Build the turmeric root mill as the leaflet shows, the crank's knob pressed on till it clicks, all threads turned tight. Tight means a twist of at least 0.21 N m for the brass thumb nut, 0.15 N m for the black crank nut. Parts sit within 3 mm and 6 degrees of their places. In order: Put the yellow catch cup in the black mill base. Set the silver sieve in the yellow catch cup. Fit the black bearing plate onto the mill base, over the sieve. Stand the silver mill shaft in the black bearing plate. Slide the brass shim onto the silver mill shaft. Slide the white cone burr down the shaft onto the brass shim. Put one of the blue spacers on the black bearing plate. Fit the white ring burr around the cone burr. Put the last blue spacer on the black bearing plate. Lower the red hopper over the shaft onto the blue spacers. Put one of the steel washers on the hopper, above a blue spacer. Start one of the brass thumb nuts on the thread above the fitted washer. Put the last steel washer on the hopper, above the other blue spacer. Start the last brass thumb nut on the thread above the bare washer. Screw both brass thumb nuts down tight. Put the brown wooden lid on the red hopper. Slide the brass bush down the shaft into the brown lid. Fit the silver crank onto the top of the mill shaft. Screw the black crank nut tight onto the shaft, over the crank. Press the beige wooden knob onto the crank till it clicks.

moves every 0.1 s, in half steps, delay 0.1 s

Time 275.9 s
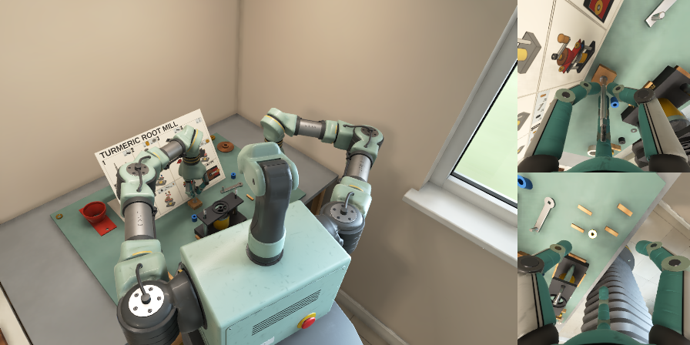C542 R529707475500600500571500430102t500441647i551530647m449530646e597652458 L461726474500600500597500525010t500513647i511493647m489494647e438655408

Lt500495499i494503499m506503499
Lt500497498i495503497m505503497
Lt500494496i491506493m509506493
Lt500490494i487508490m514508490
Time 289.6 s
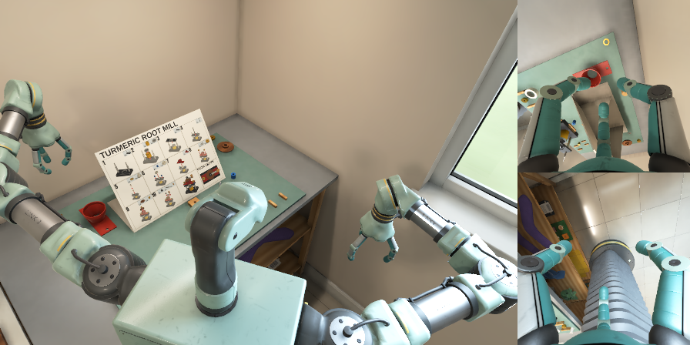C542 R599707402500600500498500400102t500441647i551530647m449530646e635652341 L356683457499600500419499558046t500531647i526485647m473485647e368643389

L508500506
L516508518
L529526536503496497500
L534548549510488491500
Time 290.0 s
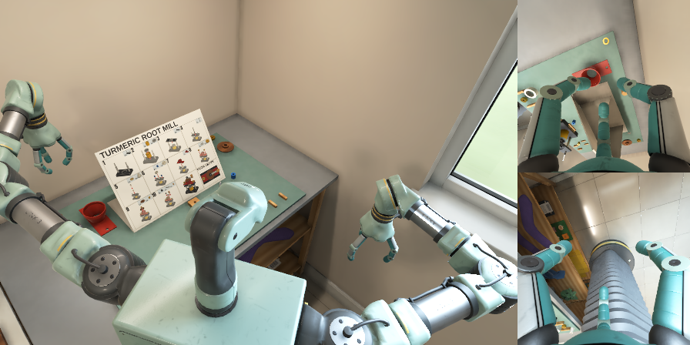C542 R599706402500600500498500400102t500441647i551530647m449530646e635652341 L357684458500600501419499559046t500531647i526485647m473485647e368642390

L544572562521474480500
L549590571531462470500
L553602577534458466500
L554606580530460465500
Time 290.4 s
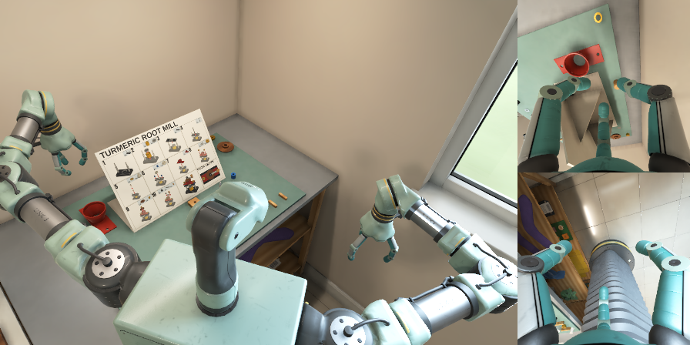C542 R599707402500600500498500400102t500441647i551530647m449530646e635652341 L364695469508599511412502548046t500531647i526485647m473485647e370648393

L556606580526466466500
L556604580522468467500
L549592569519472472500
L541578557516478475500
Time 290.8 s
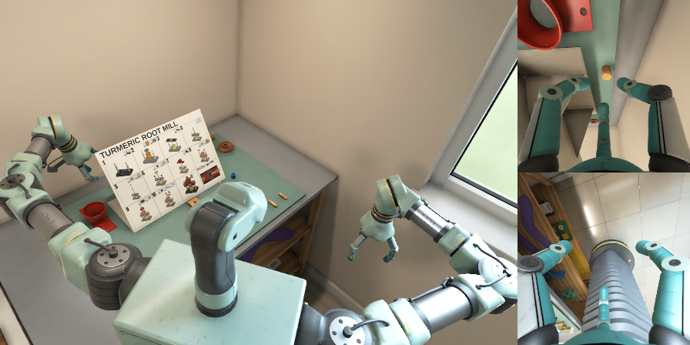C542 R599706402500600500498500400102t500441647i551530647m449530646e635652341 L374714484524593529406515529046t500531647i526485647m473485647e373657397

L528554540514484482500
L520536528509490487500
L512516513
hold
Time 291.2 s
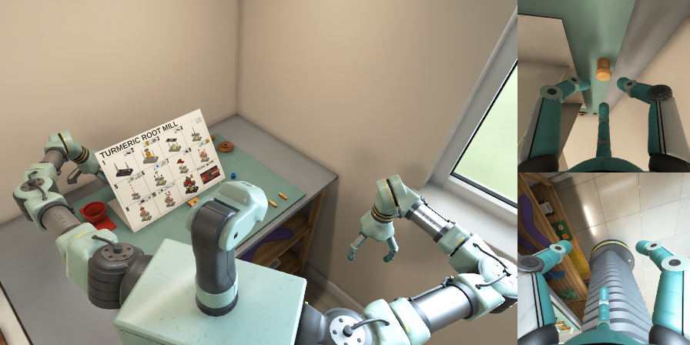C542 R599707402500600500498500400102t500441647i551530647m449530646e635652341 L380726493531586540405525520046t500531647i526485647m473485647e378665401

hold
hold
hold
L501506496
L501516498502498499500
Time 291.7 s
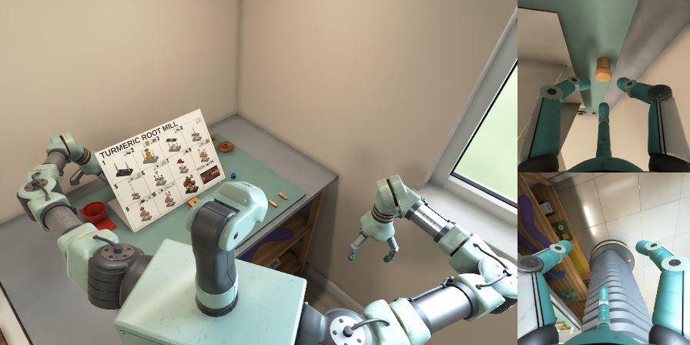C542 R599706402500600500498500400102t500441647i551530647m449530646e635652341 L381727494532586540405526519046t500531647i526485647m473485647e379666402

L501530498
L501536498
L501536496
L501530496
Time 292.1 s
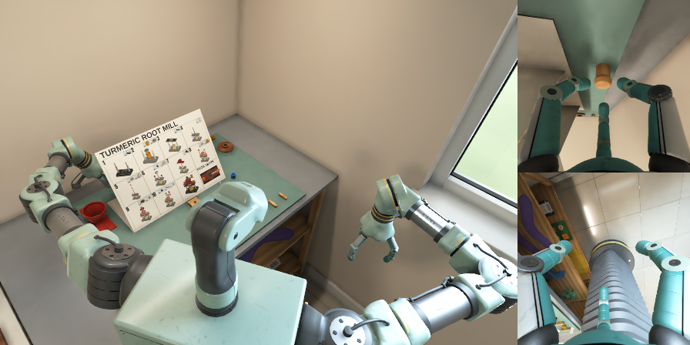C542 R599706402500600500498500400102t500441647i551530647m449530646e635652341 L380732494532585541405526519046t500531647i526485647m473485647e379668402

L501520498
L501512498
L503504497
hold
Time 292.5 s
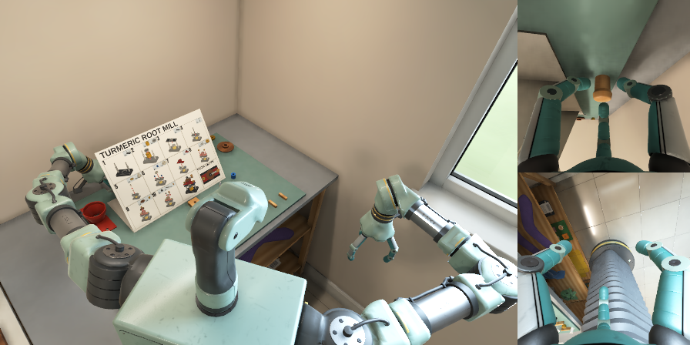C542 R599706402500600500498500400102t500441647i551530647m449530646e635652341 L380737494532585541405526519046t500531647i526485647m473485647e381671403

hold
hold
Lt500495500i495503500m505503500
hold
Lt500495500i495503500m505503500
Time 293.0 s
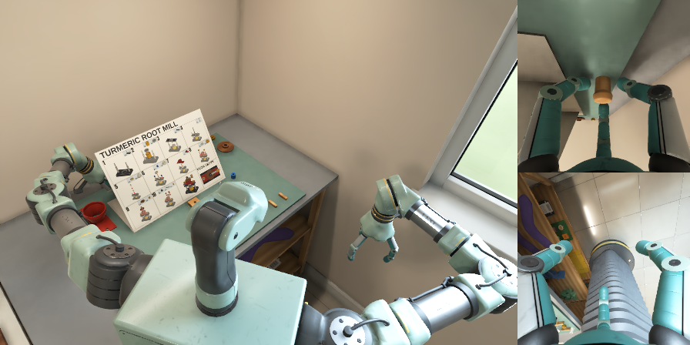C542 R599706402500600500498500400102t500441647i551530647m449530646e635652341 L380737494532585541405526519044t500530647i526485647m474485647e381671403

Lt500495500i495503500m505503500
Lt500495500i495503500m505503500
Lt500495500i495503500m505503500
Lt500495500i495503500m505503500
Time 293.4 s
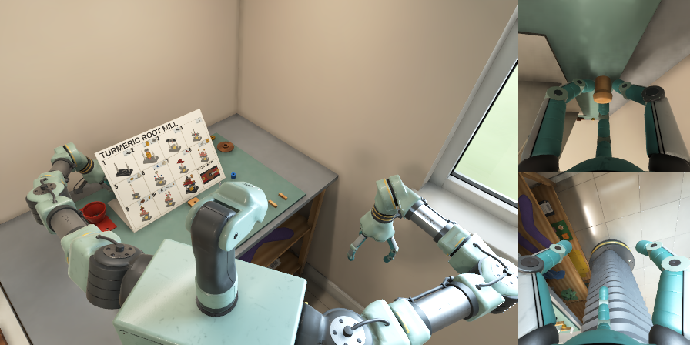C542 R599706402500600500498500400102t500441647i551530647m449530646e635652341 L380737494532585541405526519029t500523647i519489647m480489647e381671403

Lt500495500i499500499m501500499
Lt500497498i495503497m506502497
Lt500494497i490506495m511506495
Lt500491495i485509493m515509493
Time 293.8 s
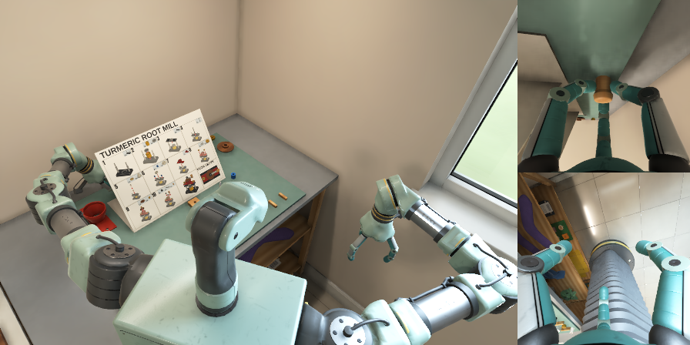C542 R599706402500600500498500400102t500441647i551530647m449530646e635652341 L380737494532585541405526519025t500519647i518489647m482489647e381671403

Li486508493m514508493
hold
hold
L501480496
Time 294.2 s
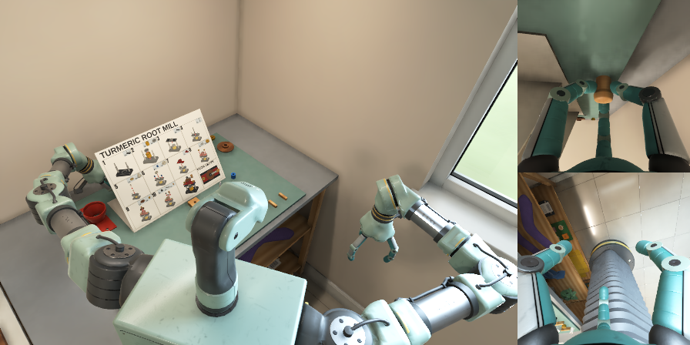C542 R599706402500600500498500400102t500441647i551530647m449530646e635652341 L380737494532585541405526519023t500519646i517490647m483491647e381671403

L499462490
L494434471
L489422447500504500500
L481424426500528500500
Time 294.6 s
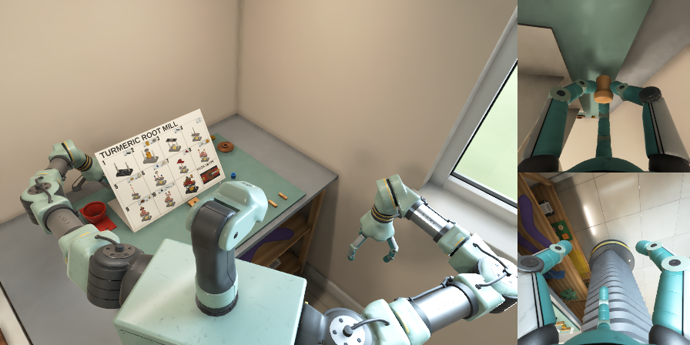C542 R599707402500600500498500400102t500441647i551530647m449530646e635652341 L380732493531586541405526519023t500519646i517491647m483491646e378668401

L478440415500556500500
L472456402500582500500
L471464390500594500500
L467470376500600500500m512506494
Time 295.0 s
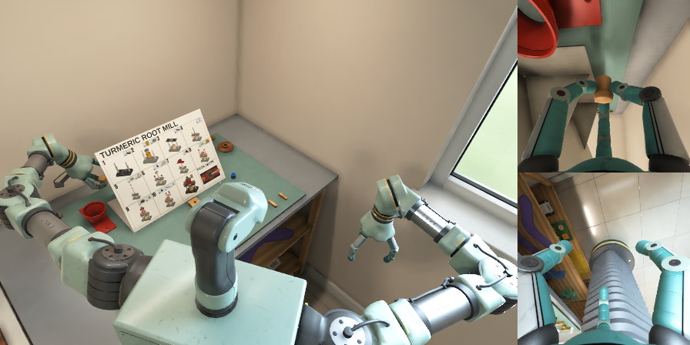C542 R599706402500600500498500400102t500441647i551530647m449530646e635652341 L376721479541586532413525543023t500519646i517491647m483491646e370662392

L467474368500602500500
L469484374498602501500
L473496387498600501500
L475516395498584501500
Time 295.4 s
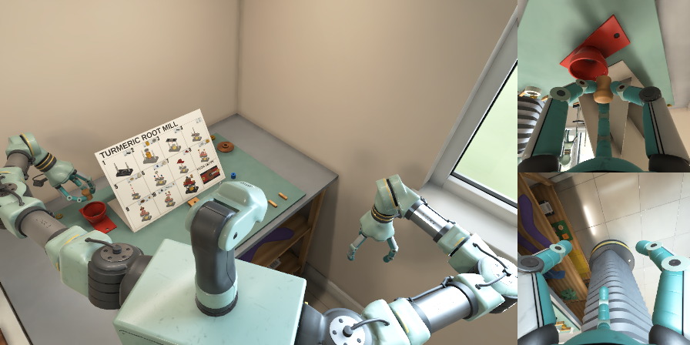C542 R599706402500600500498500400102t500441647i551530647m449530646e635652341 L371717457551586503453525585023t500519646i517491647m483491646e368658390

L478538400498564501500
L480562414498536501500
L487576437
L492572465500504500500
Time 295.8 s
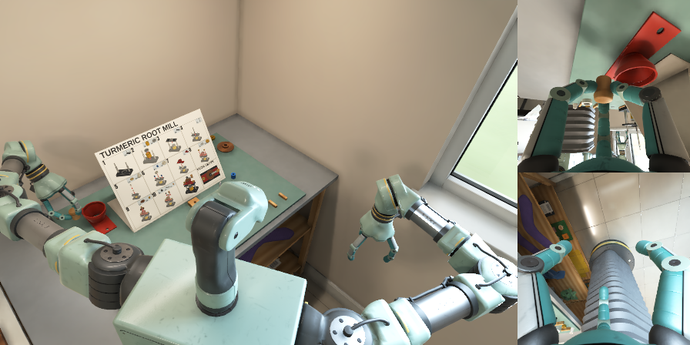C542 R599707402500600500498500400102t500441647i551530647m449530646e635652341 L367723439548586481492526596023t500519646i517491647m483491646e366658386

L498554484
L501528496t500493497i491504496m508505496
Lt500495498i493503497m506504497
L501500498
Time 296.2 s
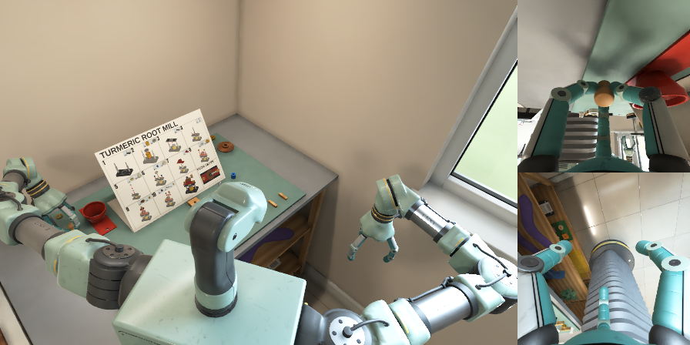C542 R599706402500600500498500400102t500441647i551530647m449530646e635652341 L366734435548586480494526596020t500518646i515491646m485491646e366661385

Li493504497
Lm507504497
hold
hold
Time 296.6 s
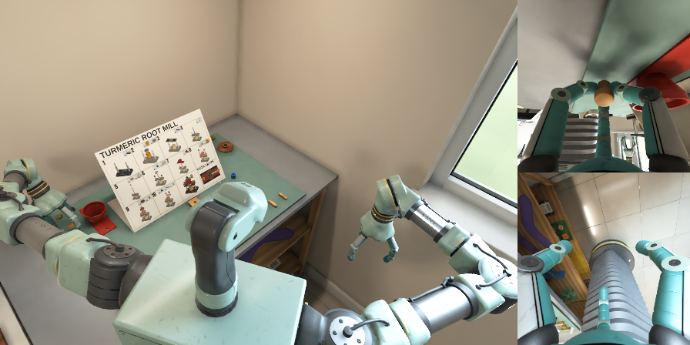C542 R599706402500600500498500400102t500441647i551530647m449530646e635652341 L365734435547586480494526596020t500518646i515491646m484491646e366661385

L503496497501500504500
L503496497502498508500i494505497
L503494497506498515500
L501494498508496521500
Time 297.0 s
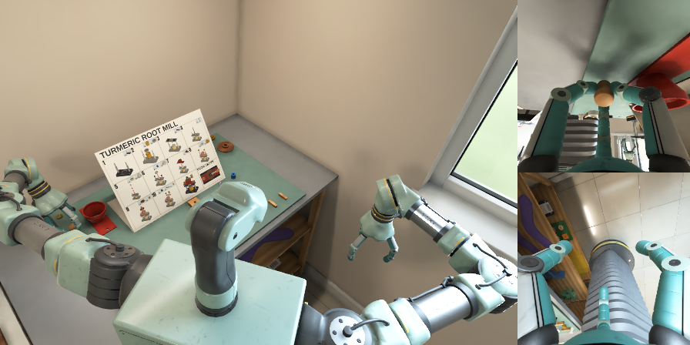C542 R599707402500600500498500400102t500441647i551530647m449530646e635652341 L366734435545587481493525597020t500518646i515491646m484491646e365661384

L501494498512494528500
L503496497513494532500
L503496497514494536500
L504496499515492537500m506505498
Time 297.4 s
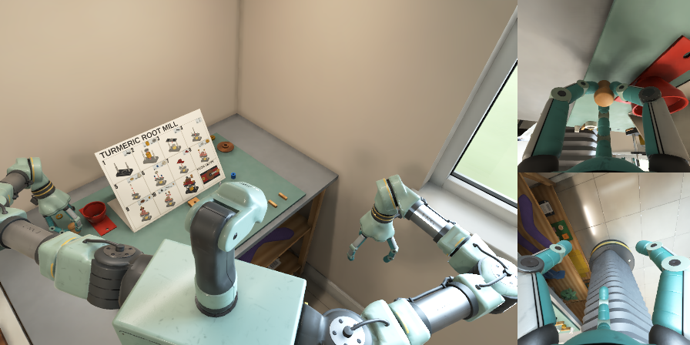C542 R599706402500600500498500400102t500441647i551530647m449530646e635652341 L365734435530595488486517598020t500518646i515491646m484491646e361656377

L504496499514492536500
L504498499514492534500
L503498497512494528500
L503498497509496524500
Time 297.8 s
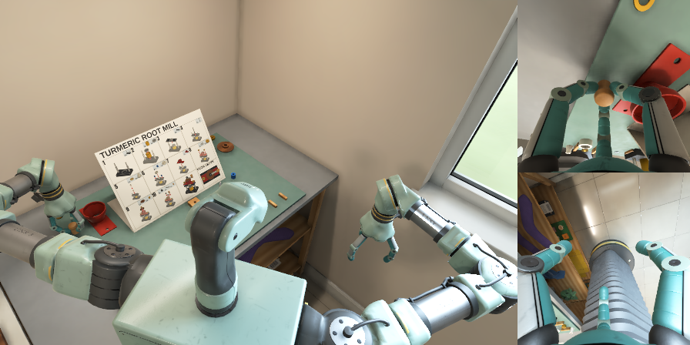C542 R599706402500600500498500400102t500441647i551530647m449530646e635652341 L365735435509600496480505598020t500519646i515491646m484492647e359652371

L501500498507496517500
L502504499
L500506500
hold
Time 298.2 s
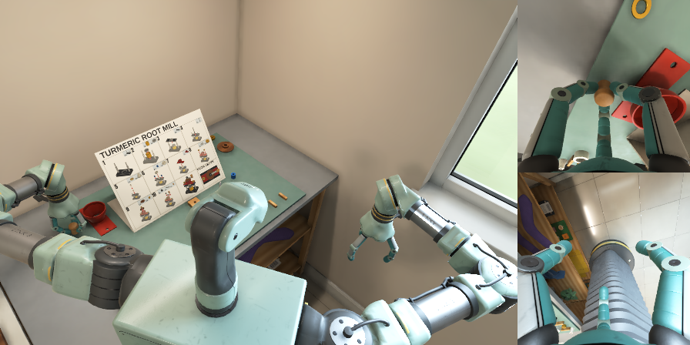C542 R599706402500600500498500400102t500441647i551530647m449530646e635652341 L365735436500600500477500597020t500519646i515491646m484492647e358651369

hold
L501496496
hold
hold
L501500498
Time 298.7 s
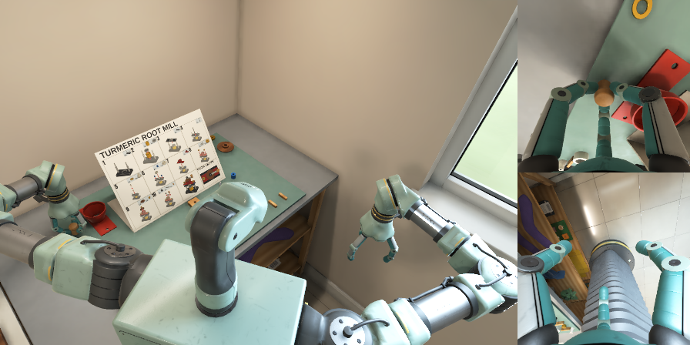C542 R599706402500600500498500400102t500441647i551530647m449530646e635652341 L365736435500600500477500597020t500519646i515491646m484492647e358651370

L501506498
L501508498
L501506498t500494497i494505497m507505496
L501502498
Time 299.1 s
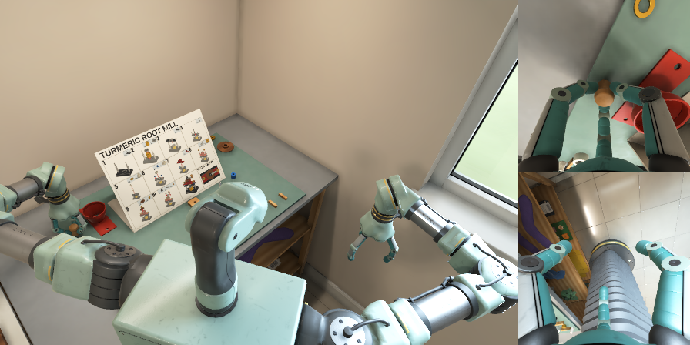C542 R599706402500600500498500400102t500441647i551530647m449530646e635652341 L365737435500600500477500597020t500519646i515491646m484492647e358651370

L501500498
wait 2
L501498498
hold
L501500498
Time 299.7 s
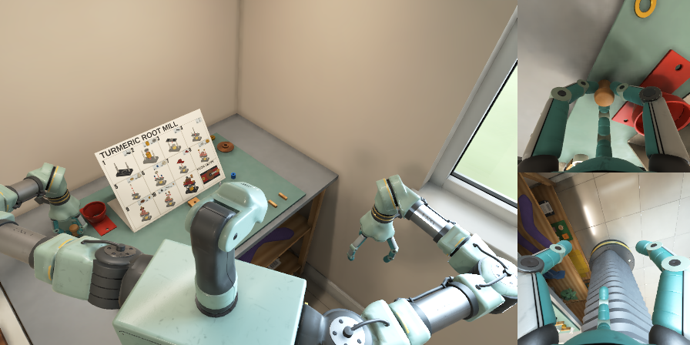C542 R599706402500600500498500400102t500441647i551530647m449530646e635652341 L365738435500600500477500597020t500519646i516492646m485492646e358651370

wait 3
Lt500497499i497502499m503503499
Lt500499500i499500500m500500501
Lt500501500i501499500m499499500
Lt500503500i502499500m498499500
Lt500504499i504498499m497498499
Lt500508500i508495500m492495500
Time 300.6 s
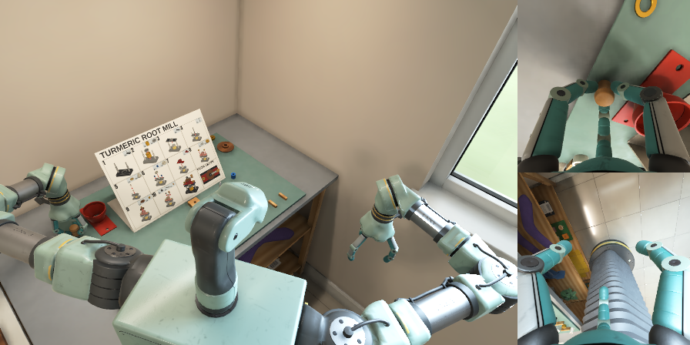C542 R599707402500600500498500400102t500441647i551530647m449530646e635652341 L365738435500600500477500597024t500521646i517491646m483491647e358652370

Lt500516500i515491500m485491500
Lt500522501i520488501m480488501
Lt500526500i523486500m477486500
Lt500526500i524486500m476486500
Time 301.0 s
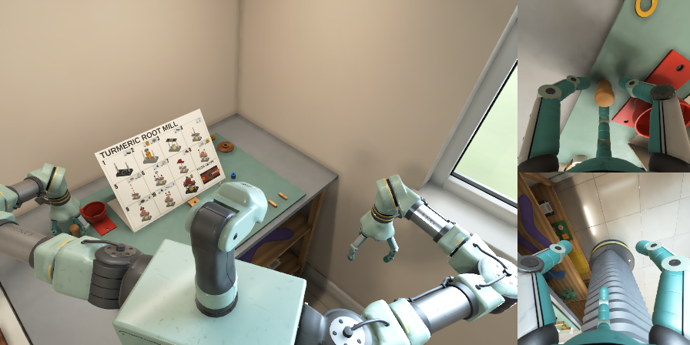C542 R599706402500600500498500400102t500441647i551530647m449530646e635652341 L365738435500600500477500597056t500537646i531483646m470483647e358652370

Lt500527500i524486500m476485500
Lt500526500i524486500m476486499
Lt500520499i518489499m481489499
Lt500511499m489494499
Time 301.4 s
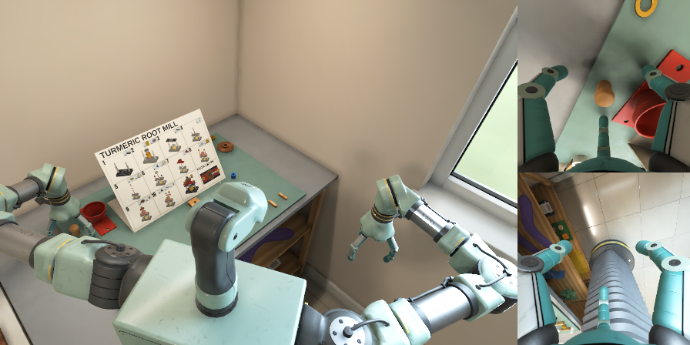C542 R599706402500600500498500400102t500441647i551530647m449530646e635652341 L365738435500600500477500597126t500572647i561465647m440465648e358652370

hold
Lt500500501i501499500
hold
hold
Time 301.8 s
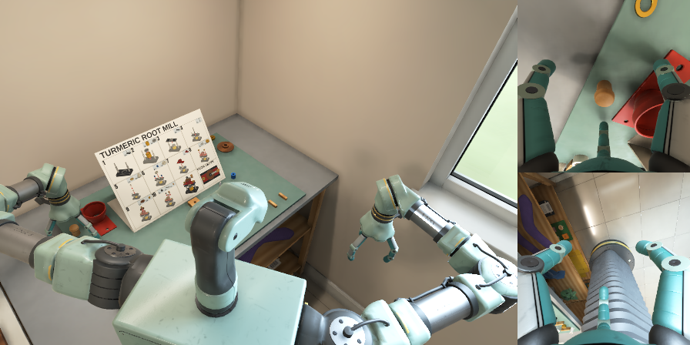C542 R599706402500600500498500400102t500441647i551530647m449530646e635652341 L365738435500600500477500597143t500583646i571459646m429459646e358652370

L499488498t500499500
L499474498
L493456506
L480442518
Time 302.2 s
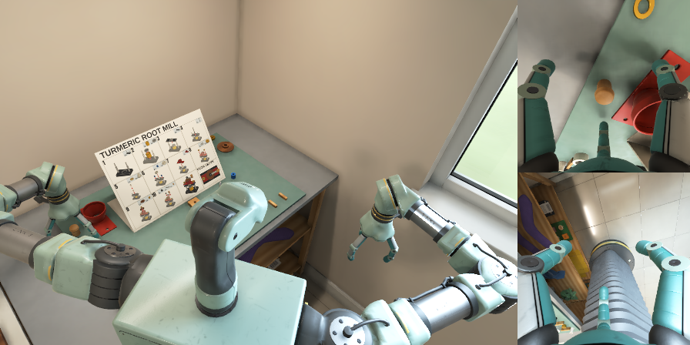C542 R599706402500600500498500400102t500441647i551530647m449530646e635652341 L365736435500600500477500597143t500582647i571459646m429459646e358651370

L456438537501504502500
L431446559501508502500
L419464568500510500500
L423480567500510500500
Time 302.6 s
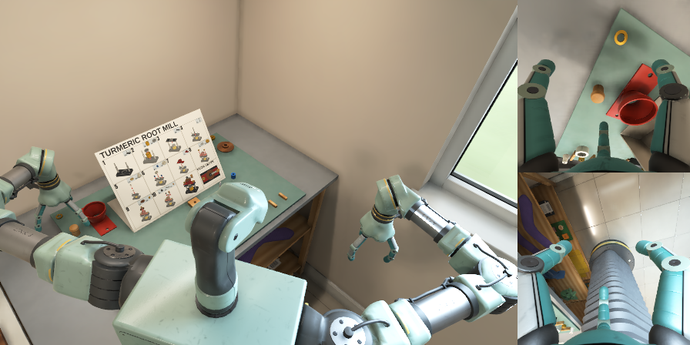C542 R599706402500600500498500400102t500441647i551530647m449530646e635652341 L356726443499600500480499598143t500582647i571459646m429459646e359652372

L438490553500508500500
L454494538501506502500
L472494520e521506538
L488496508
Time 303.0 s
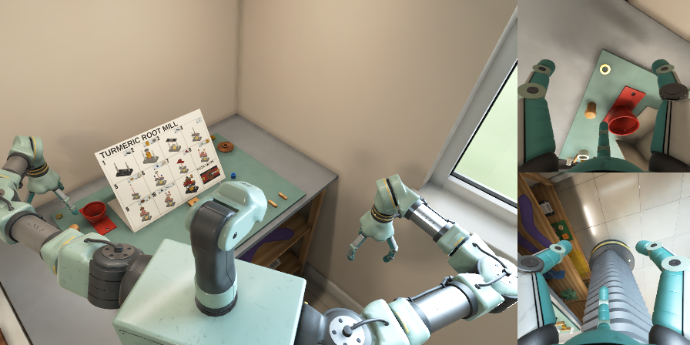C542 R599707402500600500498500400102t500441647i551530647m449530646e635652341 L345725452500600500484500599143t500582647i571459646m429459646e364657384

hold
hold
hold
hold
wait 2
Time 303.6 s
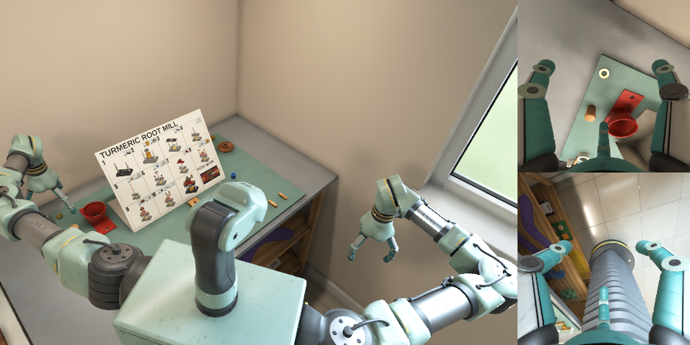C542 R599706402500600500498500400102t500441647i551530647m449530646e635652341 L344725453500600500485500599143t500582647i571459646m429459646e366657386

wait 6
L499502498t500496500i496503500m504502500
L499510498t500488500i489506500m511506500
L498530501i489506500m510506500
L498546501t500491500i490506500m510505500
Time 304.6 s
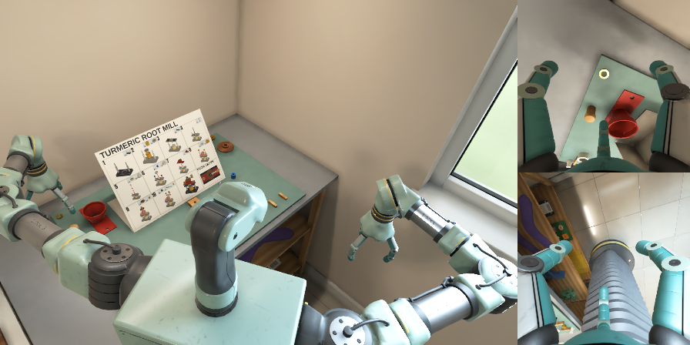C542 R599706402500600500498500400102t500441647i551530647m449530646e635652341 L344726453500600500484500599137t500576647i566462647m434462647e366657386

L496548501t500494500i490506500m510505500
L498538499499500498500t500494500i490506500m510506500
L499520498t500494500i490506500m509506500
Lt500493500i490506500m509506500
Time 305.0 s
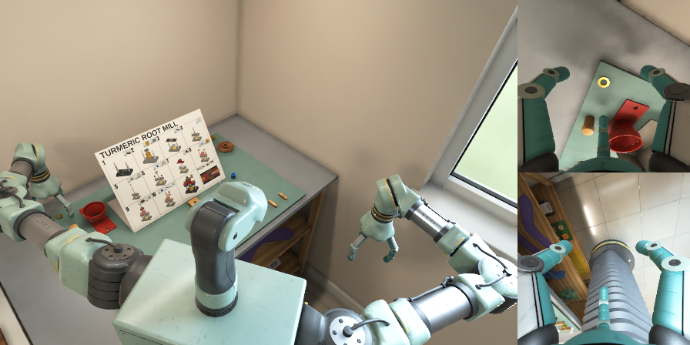C542 R599707402500600500498500400102t500441647i551530647m449530646e635652341 L343734454500600500484500599109t500565647i553470647m447469647e368660389

Lt500493500i490506500m510506500
Lt500492500i490506498m510506500
Lt500491500i490506494m510506495
Lt500491500i490506490m510506491
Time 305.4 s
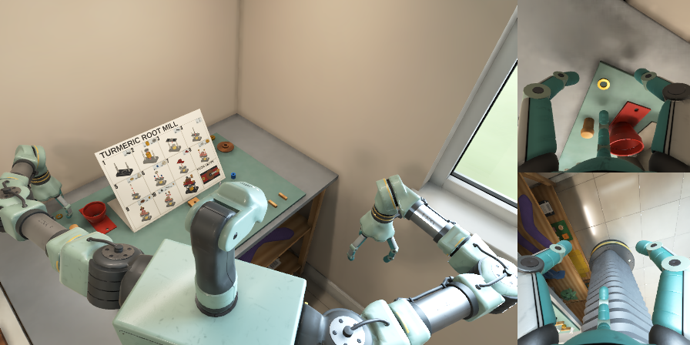C542 R599706402500600500498500400102t500441647i551530647m449530646e635652341 L343735454501600500485500599085t500557647i540477646m458476647e368661389

Lt500491499i489506488m511506487
Lt500489495i490505492m510505491
L501496498t500488491i492505496m509505495
Lt500489488i498501499m503502498
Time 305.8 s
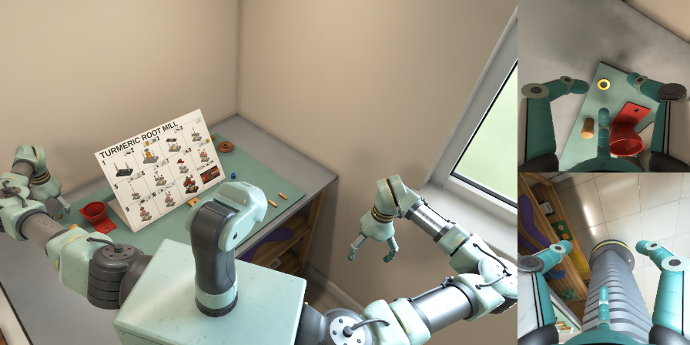C542 R599706402500600500498500400102t500441647i551530647m449530646e635652341 L343735454501600500485500599056t500544645i527484634m472484635e368661389

Lt500488490i497502499m504502499
Lt500491494
Lt500493498
Lt500505504i497502499m503502499
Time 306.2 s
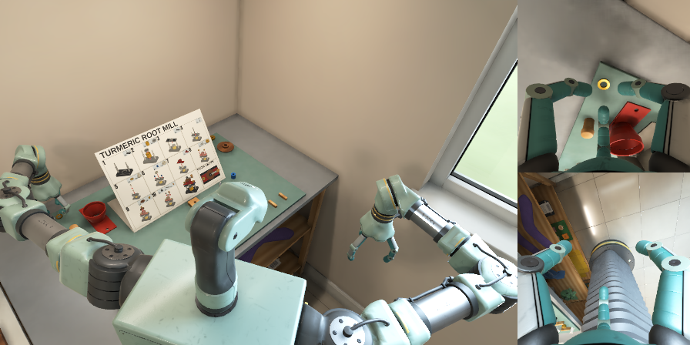C542 R599706402500600500498500400102t500441647i551530647m449530646e635652341 L343735454501600500485500599038t500529633i522487633m478487633e368661389

Lt500508503i499500500m500501500
Lt500500499i501500500
Lm499499500
Li501500500
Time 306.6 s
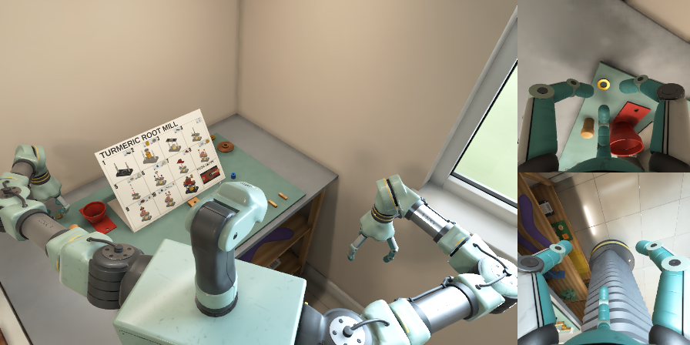C542 R599706402500600500498500400102t500441647i551530647m449530646e635652341 L343735454501600500485500599038t500532635i521488632m479488632e368661389

Lt500497499
L501496498501498502500t500497499i498501499m502501499
L501498498501492502500t500495498i494503497m506503497
L501498498500486500500t500498500i498501500m501501500
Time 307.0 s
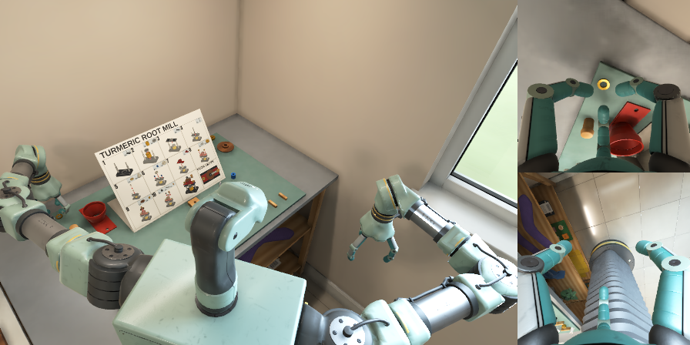C542 R599706402500600500498500400102t500441647i551530647m449530646e635652341 L343735454500600500484500599034t500526632i521488632m479488632e368661389

L501500498500480500500i502499501m498499501
L501502498502474499500
L501504498500468500500
L501504498500462500500
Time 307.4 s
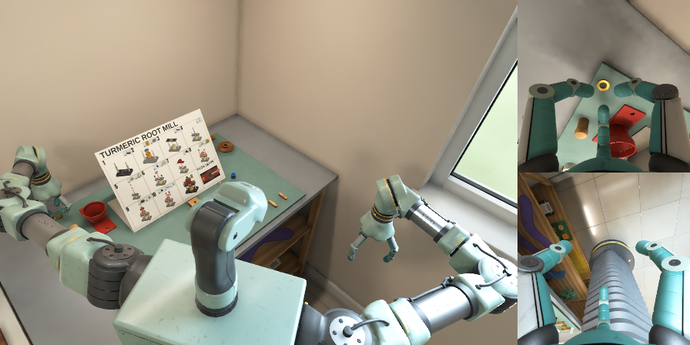C542 R599706402500600500498500400102t500441647i551530647m449530646e635652341 L343736454500600500472500596033t500525632i521488632m479488632e368661390

L503504497500458500500
L503506497501456502500
L501506498500454500500
L501506498500454500500
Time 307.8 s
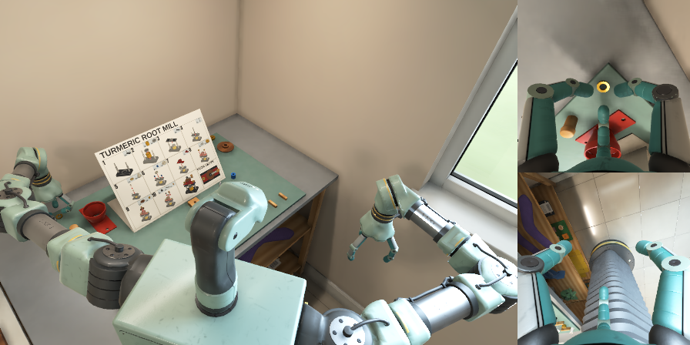C542 R599706402500600500498500400102t500441647i551530647m449530646e635652341 L343738454500600500448500586034t500525632i522488632m479487632e368662390

L501504498502454499500
L501504498502456501500
L501504498501458502500
L501504498500462500500
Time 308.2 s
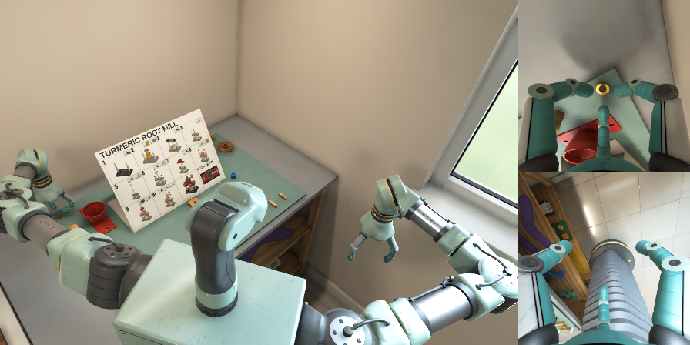C542 R599706402500600500498500400102t500441647i551530647m449530646e635652341 L343739454500600501427499568034t500525632i522488632m479487632e369663390

L503502497500466500500
L501506498500476500500
L501516498500484500500
L501522498
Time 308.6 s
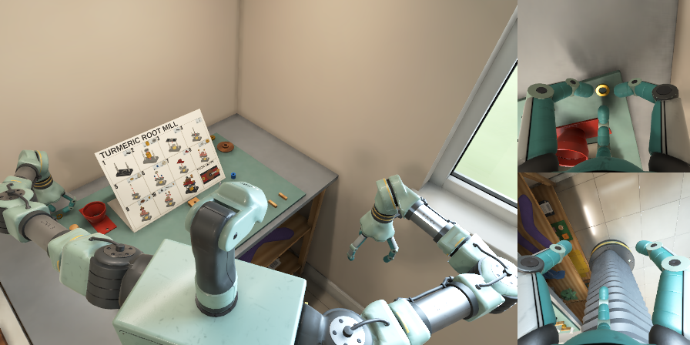C542 R599706402500600500498500400102t500441647i551530647m449530646e635652341 L343741454500600500415500553034t500525632i522488632m479487632e369664390

L501520496
L501510498
L501502498
hold
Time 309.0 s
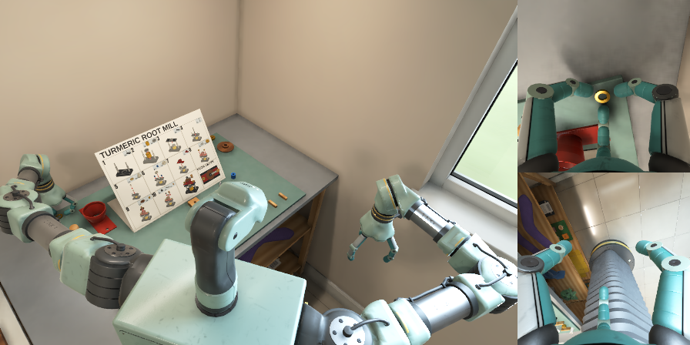C542 R599706402500600500498500400102t500441647i551530647m449530646e635652341 L343744454500600500414500551034t500525632i522488632m479487632e370666391

hold
Lt500495500i496502500m504502500
hold
Lm504502500
Lt500497500i496502500m504503500
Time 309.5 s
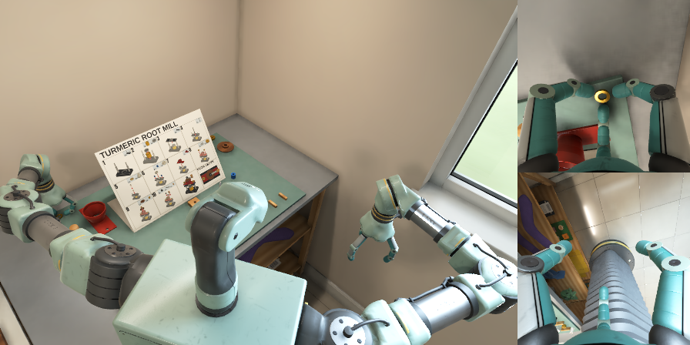C542 R599707402500600500498500400102t500441647i551530647m449530646e635652341 L343744454500600500414500551028t500521632i519489632m481489632e370666391

Lt500497500
Li496502500m504502500
Lt500497500i496502500m504502500
Lt500496500m504502500
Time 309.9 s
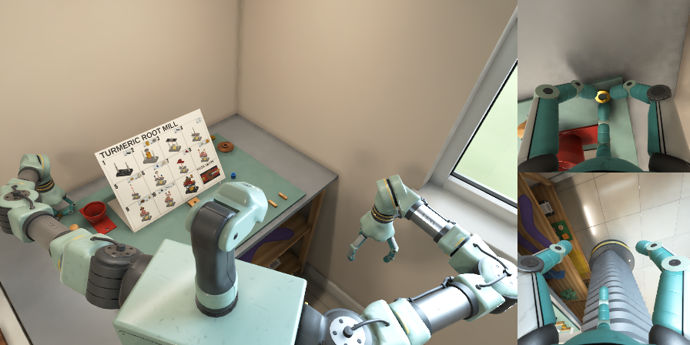C542 R599706402500600500498500400102t500441647i551530647m449530646e635652341 L343744454500600500414500551020t500518632i516491632m485491632e370666391

Li500500501m499500500
Lt500500499i498501499m502501499
Lt500499498i495503497m505503497
hold
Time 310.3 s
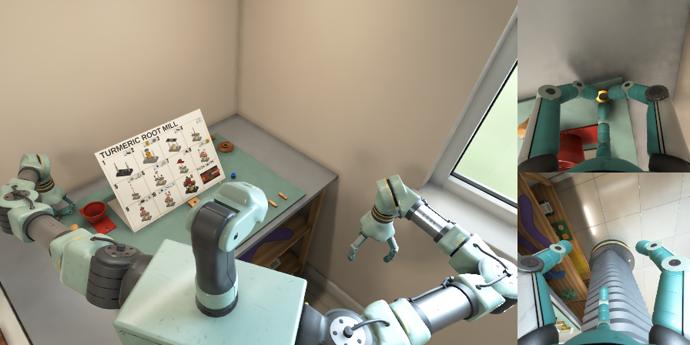C542 R599707402500600500498500400102t500441647i551530647m449530646e635652341 L343744454500600500414500551018t500516633i515491633m485491632e370666391

L501496498
L501488498i496502498m504502498
L501472498t500498499
L501448498t500497499
